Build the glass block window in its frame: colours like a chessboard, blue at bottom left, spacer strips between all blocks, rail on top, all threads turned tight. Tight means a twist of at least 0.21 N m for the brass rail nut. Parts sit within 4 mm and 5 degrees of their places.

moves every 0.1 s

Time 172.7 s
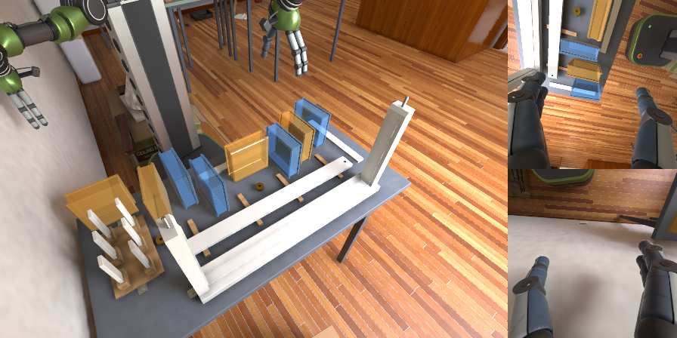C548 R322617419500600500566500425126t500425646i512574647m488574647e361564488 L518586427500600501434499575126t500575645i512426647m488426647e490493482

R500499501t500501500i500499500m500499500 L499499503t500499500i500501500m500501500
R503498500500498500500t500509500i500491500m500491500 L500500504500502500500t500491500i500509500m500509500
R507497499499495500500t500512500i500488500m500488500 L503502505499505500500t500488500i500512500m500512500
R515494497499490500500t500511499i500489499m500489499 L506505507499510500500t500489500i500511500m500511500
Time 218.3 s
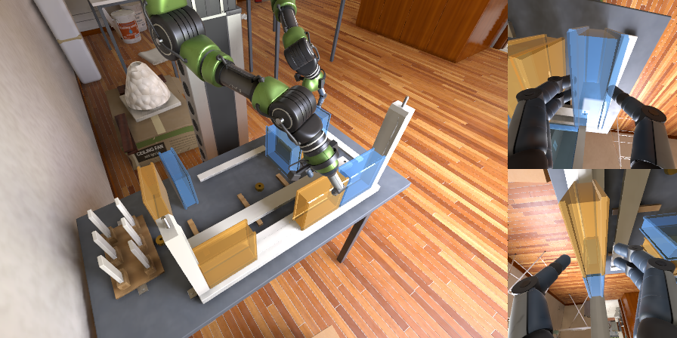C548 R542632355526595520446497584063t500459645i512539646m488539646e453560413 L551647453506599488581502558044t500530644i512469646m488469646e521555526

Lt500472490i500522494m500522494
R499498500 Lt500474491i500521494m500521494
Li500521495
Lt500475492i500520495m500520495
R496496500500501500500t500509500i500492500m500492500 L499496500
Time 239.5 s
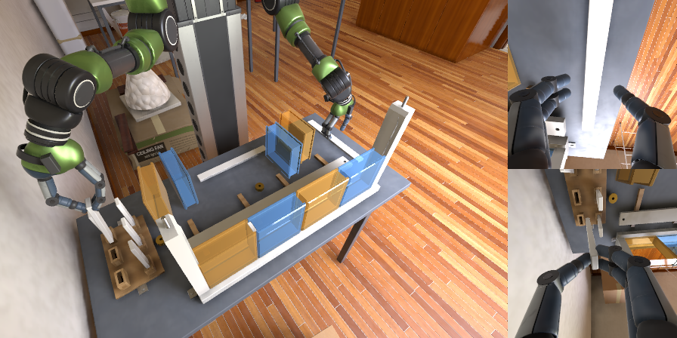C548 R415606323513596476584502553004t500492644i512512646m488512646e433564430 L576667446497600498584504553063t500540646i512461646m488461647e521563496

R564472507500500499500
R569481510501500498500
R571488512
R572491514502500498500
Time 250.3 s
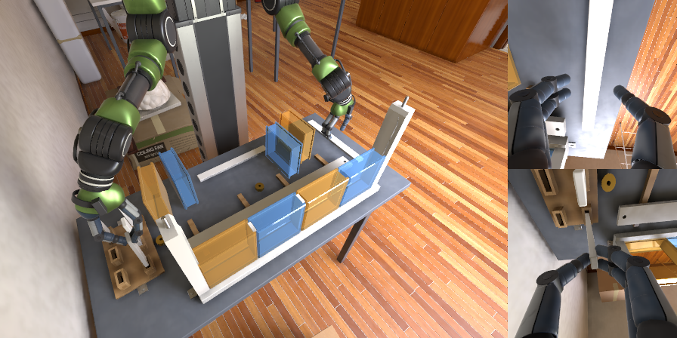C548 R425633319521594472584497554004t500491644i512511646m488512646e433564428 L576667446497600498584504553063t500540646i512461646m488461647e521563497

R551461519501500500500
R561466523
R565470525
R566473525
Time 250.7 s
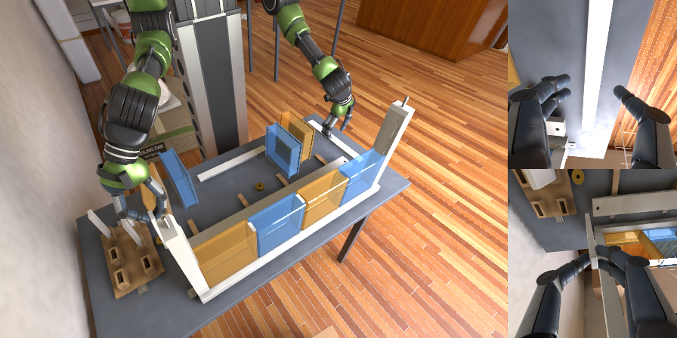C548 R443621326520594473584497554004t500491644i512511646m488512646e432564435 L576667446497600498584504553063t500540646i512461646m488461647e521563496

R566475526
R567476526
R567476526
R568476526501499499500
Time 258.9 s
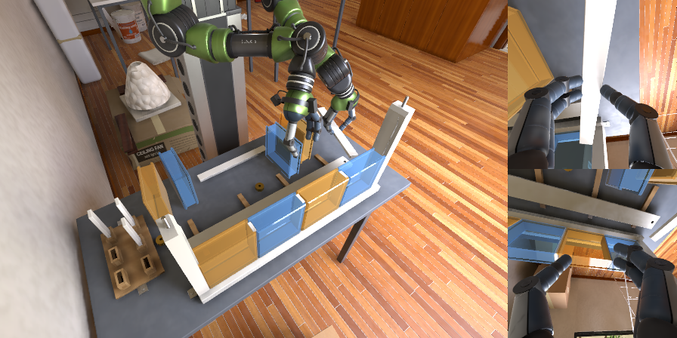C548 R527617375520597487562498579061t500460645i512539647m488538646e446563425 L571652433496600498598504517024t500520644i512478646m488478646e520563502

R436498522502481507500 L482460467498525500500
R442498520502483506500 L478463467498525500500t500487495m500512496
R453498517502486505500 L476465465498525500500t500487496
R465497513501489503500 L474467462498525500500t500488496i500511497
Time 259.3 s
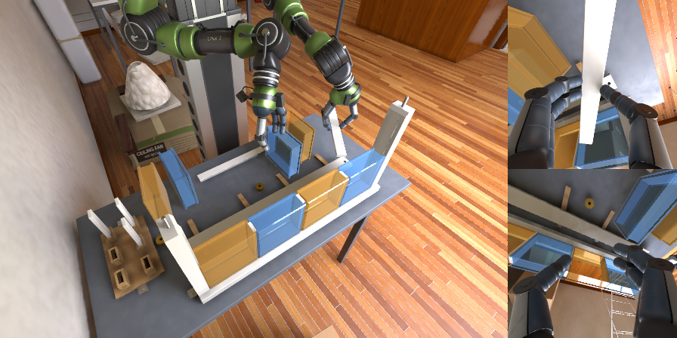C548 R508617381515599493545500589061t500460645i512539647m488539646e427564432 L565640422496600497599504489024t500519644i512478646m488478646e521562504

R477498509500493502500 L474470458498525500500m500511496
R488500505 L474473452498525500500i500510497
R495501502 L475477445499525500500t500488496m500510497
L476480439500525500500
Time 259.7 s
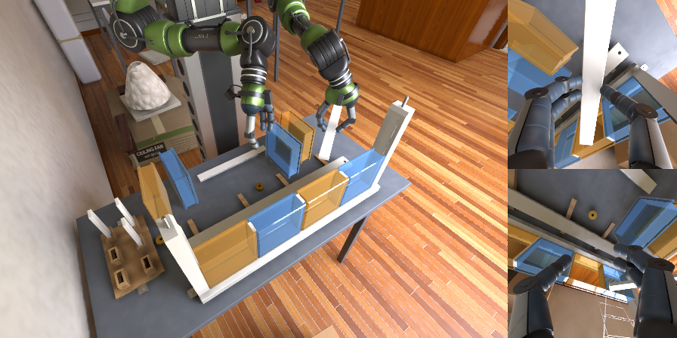C548 R502616383514599494539500592061t500460645i512539647m488539646e421563434 L558631406496600497592503461025t500520644i512478646m488478646e525563498

L477484435501525499500
L478488432502525499500
L481490432502525498500
R499500501 L484493432501525499500
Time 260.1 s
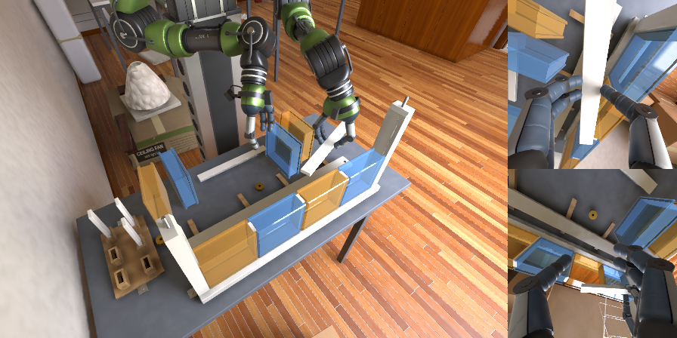C548 R502616383513599494539500592061t500460645i512539647m488539646e421563434 L551627384496600501577503437025t500520644i512478646m488478646e528564480

L492496439500523499500
L502501450500521499500
L510503464500517499500
L514504476500513500500
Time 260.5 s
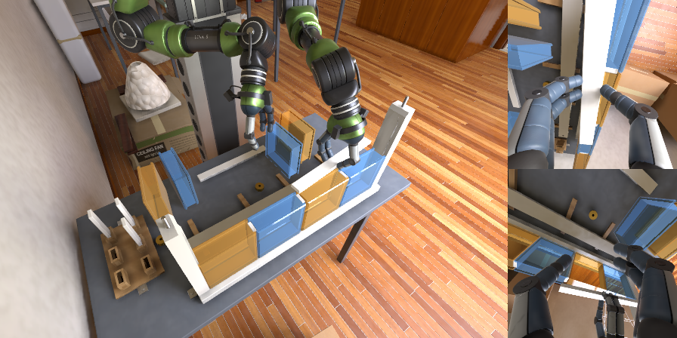C548 R502617383514599494539500592061t500460645i512539647m488539646e421563434 L551627366498600503560503420025t500520644i512478646m488478646e530561464

L512503486499509500500
L508503494
L503502499
hold
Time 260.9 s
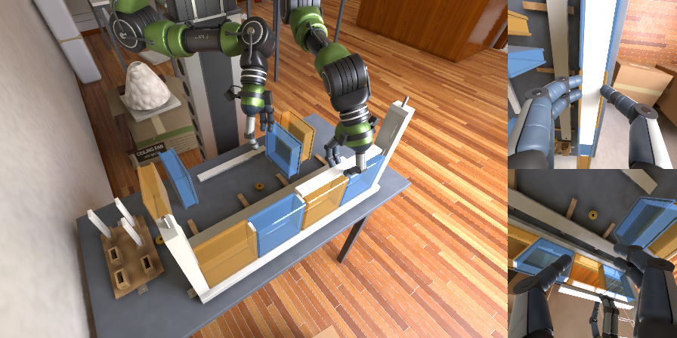C548 R502617383514599494539500592061t500460645i512539647m488539646e421563434 L555628363498600502553503415025t500520644i512478646m488478646e532560461

hold
hold
hold
L503502503
L506504506501500500500
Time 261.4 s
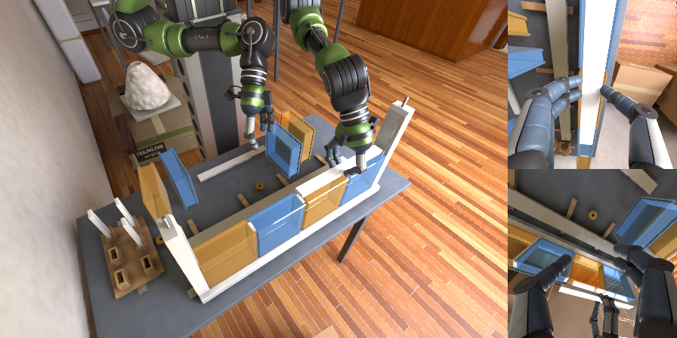C548 R502617383514599494539500592061t500460645i512539647m488539646e421563434 L555629363498600502553503415025t500520644i512478646m488478646e532560461

L509506507
L509506507
L506507505
L503508503
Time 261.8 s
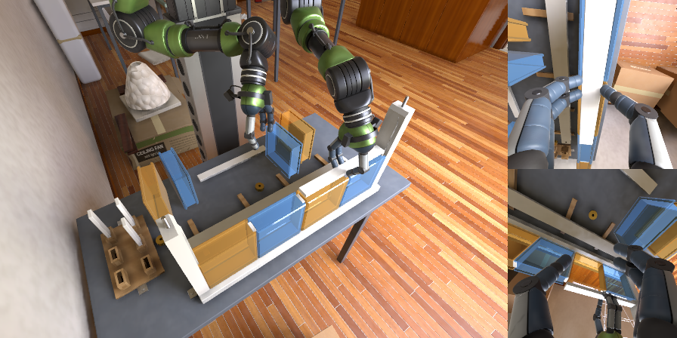C548 R502617383514599494539500592061t500460645i512539647m488539646e421563434 L557631365498600503553504415025t500520644i512478646m488478646e532560462

L501507501
L500505501
L500503501
hold
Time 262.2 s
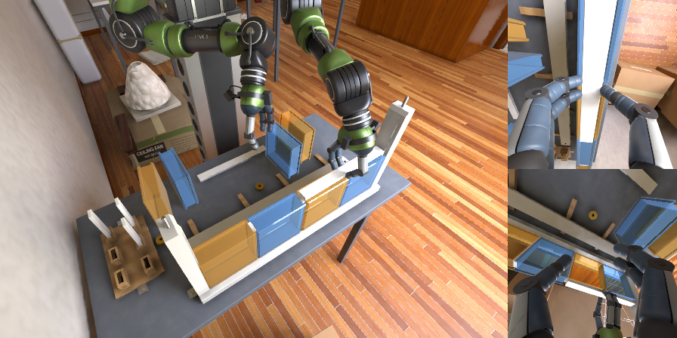C548 R502617383514599494539500592061t500460645i512539647m488539646e421563434 L558633365498600503553504415025t500520644i512478646m488478646e532560461

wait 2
Lt500494499i500505499m500505499
Lt500499500i500501500m500501500
Lt500501500i500499500m500499500
L500500501
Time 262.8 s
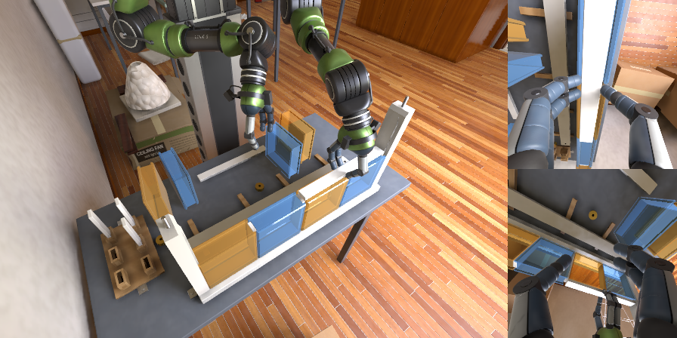C548 R502617383514599494539500592061t500460645i512539647m488539646e421563434 L558633365498600503553503415027t500520644i512476647m488476647e532560461

L501499500
hold
L500498500
L499498503
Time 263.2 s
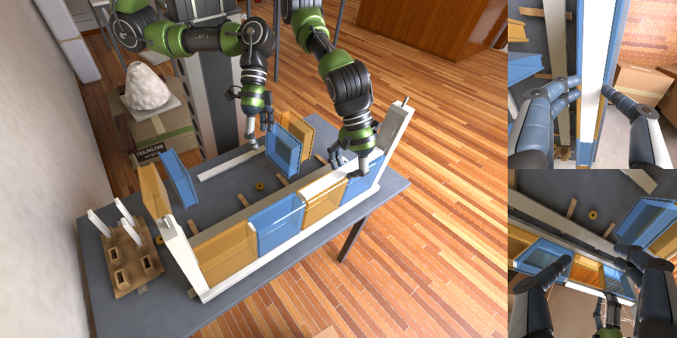C548 R502617383514599494539500592061t500460645i512539647m488539646e421563434 L558633365498600503553504415028t500521644i512476646m488476647e532560461

L497498504
L497499506m500501499
Li500501499
L499499502i500501500m500501500
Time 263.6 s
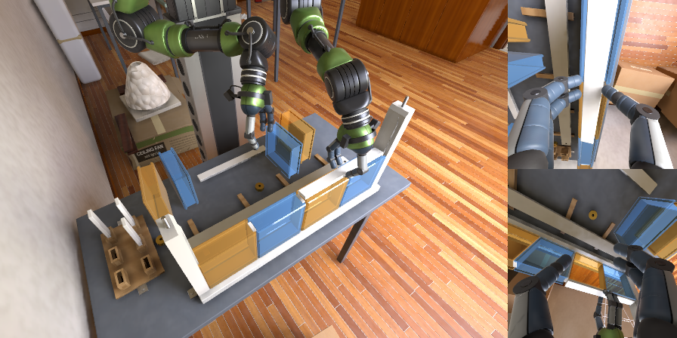C548 R502617383514599494539500592061t500460645i512539647m488539646e421563434 L557632366498600503553503415029t500523645i512477646m488477646e532560462

L500499500
hold
hold
Lt500498499
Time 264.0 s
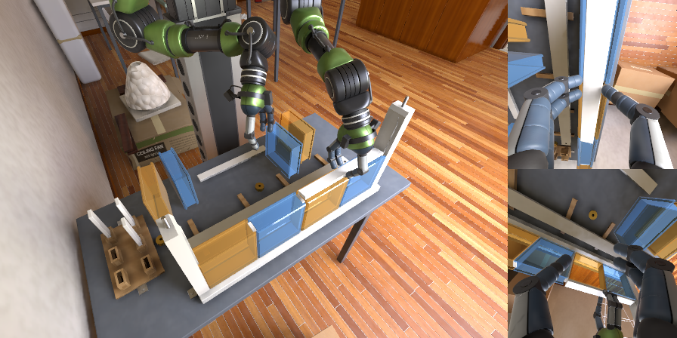C548 R502617383514599494539500592061t500460645i512539647m488539646e421563434 L557632365498600503553504415028t500522645i512477646m488477646e532560462

Lt500497499
hold
hold
hold
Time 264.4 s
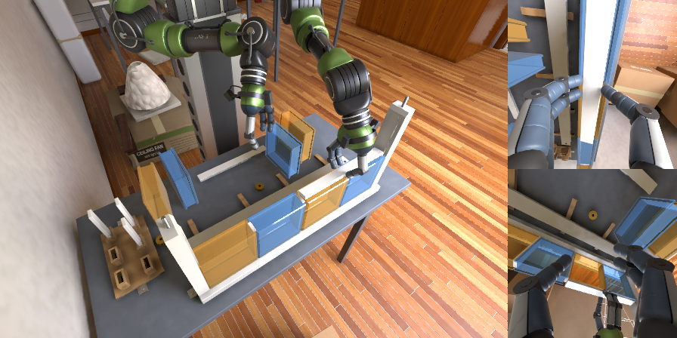C548 R502617383514599494539500592061t500460645i512539647m488539646e421563434 L557632365498600503553504415027t500521644i512477646m488477646e532560462

L499491502t500506500i500494500m500493500
L500481504500498500500t500517500i500486500m500486500
L501473515501493501500t500518501
L504471530501487502500t500511501
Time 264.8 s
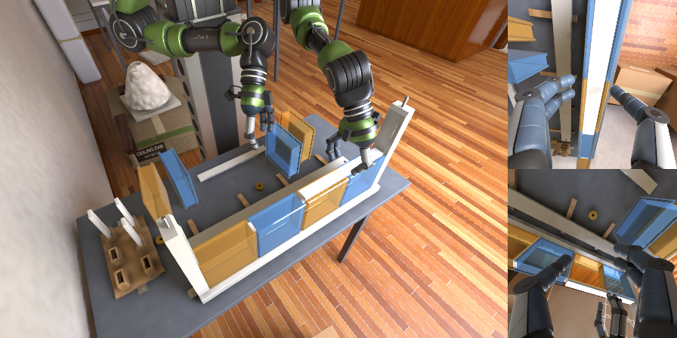C548 R502617383514599494539500592061t500460645i512539647m488539646e421563434 L557627368498600503557504418054t500537645i512465646m488465646e532561464

L507476548502482502500
L509481561502478502500
L511486569503477502500
L514489571503477502500
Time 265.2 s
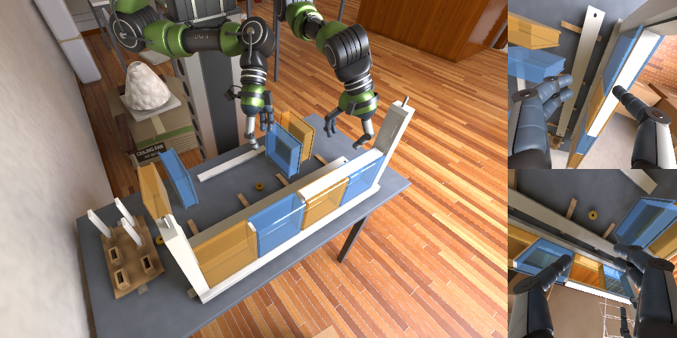C548 R502617383514599494539500592061t500460645i512539647m488539646e421563434 L560620387494600504574507433058t500538645i512464646m488464646e529563478

L521491569504477502500
L528492565504477503500
L538493559504477503500
L546493552505478503500
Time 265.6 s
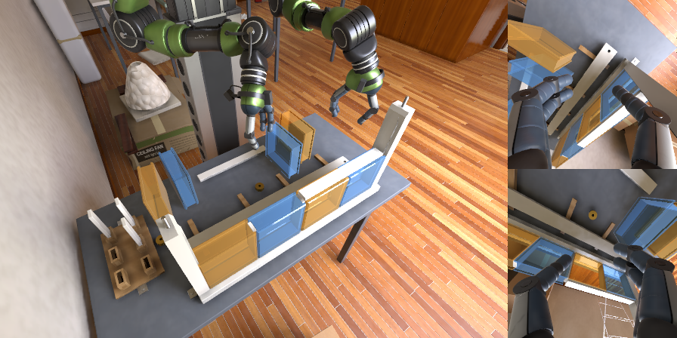C548 R502617383514599494539500592061t500460645i512539647m488539646e421563434 L569618408489599506588512455058t500538645i512463646m488464646e526564491

L547494544505480503500
L544495536504483502500
L535496528503487501500
L525497520503491501500
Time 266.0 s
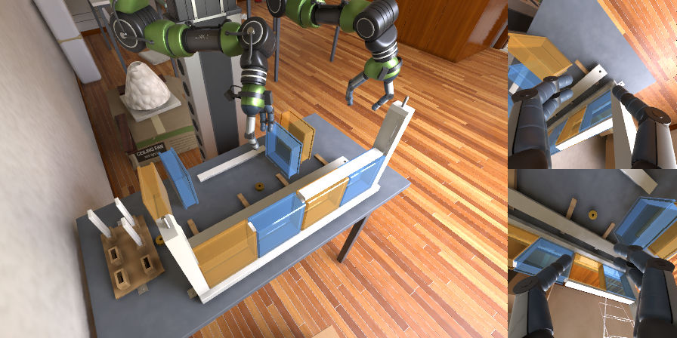C548 R502617383514599494539500592061t500460645i512539647m488539646e421563434 L582616420485599507595517473058t500538645i512463646m488464646e525564491

L514498512
L507498506501497500500
L502499502
hold
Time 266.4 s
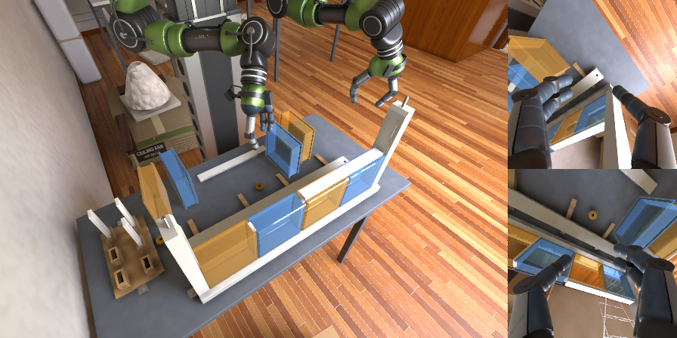C548 R502617383514599494539500592061t500460645i512539647m488539646e421563434 L585616422484598508596517477058t500538645i512463646m488464646e525564490

hold
hold
B496494500
B489483500
B481470501
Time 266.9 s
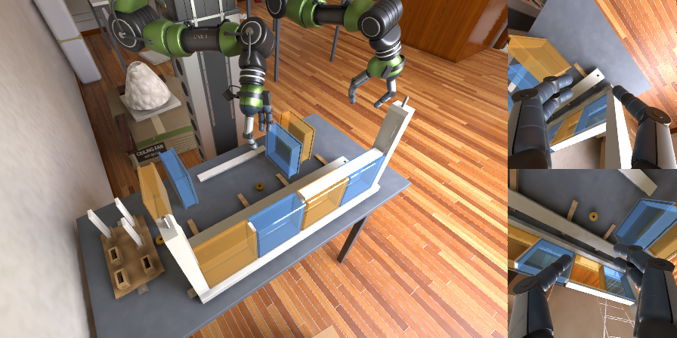C548 R500617383513599494539501592061t500460645i512539647m488539646e417563434 L583617422484598508596518477058t500538645i512463646m488464646e521564491

B475460501
B471453501
B469449501
B469450501
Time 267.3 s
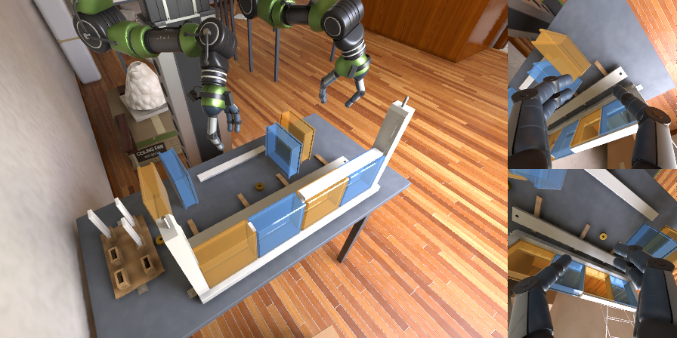C548 R475616383514599494539500592061t500460645i512539647m488539646e394563434 L557616422484598508596517477058t500538645i512463646m488464646e498564491

B472454501
B476462500
B482471500
B489483500
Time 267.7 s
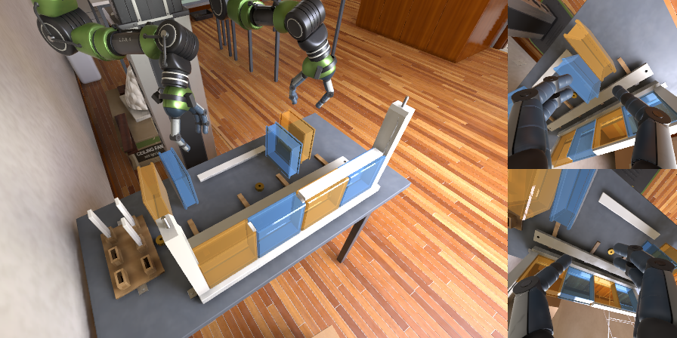C548 R455616383514599494539500592061t500460645i512539647m488539646e374563434 L537616422485599508596517477058t500538645i512463646m488464646e478564490

hold
hold
hold
hold
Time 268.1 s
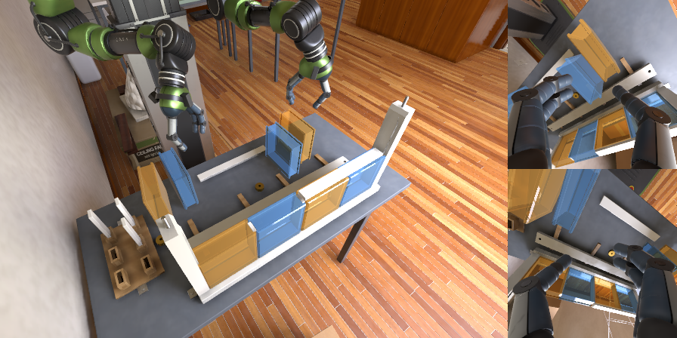C548 R455617383513599494539501592061t500460645i512539647m488539646e373563434 L537616422484598508596517477058t500538645i512463646m488464646e476564490

hold
hold
hold
hold
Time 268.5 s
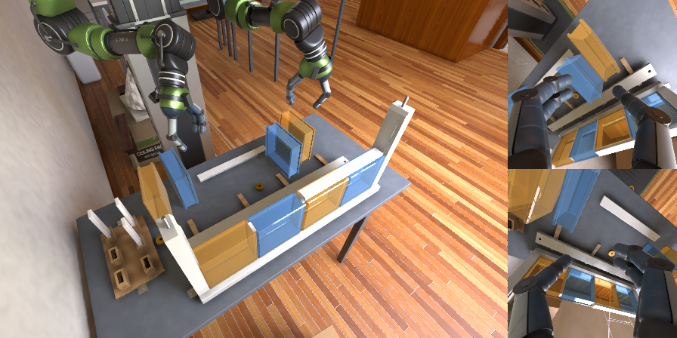C548 R454616383514599494539500592061t500460645i512539647m488539646e373563434 L536616422484598508596517477058t500538645i512463646m488464646e476564491

hold
hold
hold
hold
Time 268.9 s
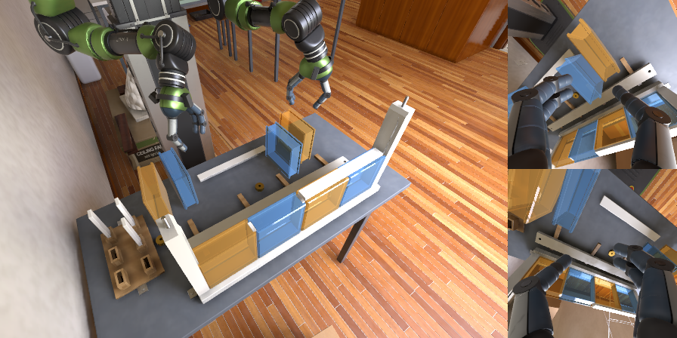C548 R454617383513599494539500592061t500460645i512539647m488539646e373563434 L537616422484598508596517477058t500538645i512463646m488464646e476564490

hold
R501505504500497500500
R505511509500494501500
R511521516501488503500
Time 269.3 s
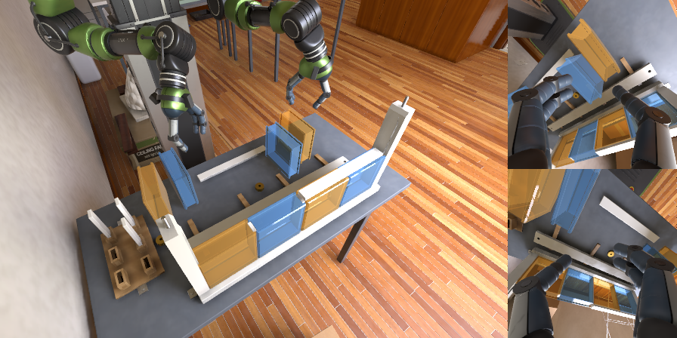C548 R455618384513599494536501593061t500460645i512539647m488539646e373563434 L536616422484598508596517477058t500538645i512463646m488464646e476564491

R515528522501484504500
R518535526501480504500
R520538529501478504500
R520540530501477503500
